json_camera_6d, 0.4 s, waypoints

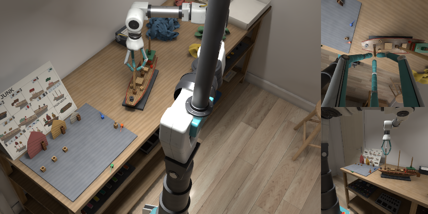R -128 -194 1817, -5 64 76, 70 -52 49, 16, tips 0 -14 199, 12 7 199, -13 7 199. Base. Camera 1524, 5 -65 -76
{"arm": {"position": [-0.128, -0.194, 1.817], "rotation": [-0.715, -0.559, 0.420, 0.697, -0.523, 0.490], "gripper": 0.016, "thumb": [0.000, -0.014, 0.199], "index": [0.012, 0.007, 0.199], "middle": [-0.013, 0.007, 0.199]}, "base": [0.000, 0.000, 0.000]}

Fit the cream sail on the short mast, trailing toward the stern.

{"arm": {"position": [-0.196, -0.177, 1.786], "rotation": [-0.913, -0.341, 0.224, 0.405, -0.684, 0.607], "gripper": 0.026, "thumb": [0.000, -0.019, 0.199], "index": [0.017, 0.009, 0.199], "middle": [-0.017, 0.010, 0.199]}, "base": [0.000, 0.000, 0.000]}
